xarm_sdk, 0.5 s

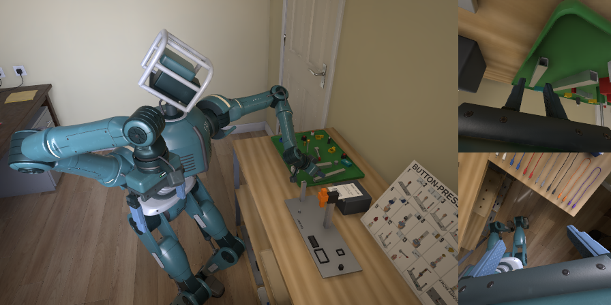R 328 -351 436, 0 0 -100, 0 -100 0, 110. L 432 450 53, 40 63 -67, -84 54 0, 33. Base. Camera 748 -670 916, -49 67 -56, 82 57 -4
right.set_servo_cartesian([328.3, -351.0, 436.4, 180.0, 0.0, 0.0])
right.set_gripper_position(850)
left.set_servo_cartesian([431.7, 449.7, 53.4, -179.8, 48.1, -122.3])
left.set_gripper_position(255)
base.move(0.0, 0.0, 0.0)

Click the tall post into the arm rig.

right.set_servo_cartesian([328.2, -350.9, 436.5, 180.0, 0.0, 0.0])
left.set_servo_cartesian([438.4, 468.7, 36.7, -179.9, 48.1, -122.3])
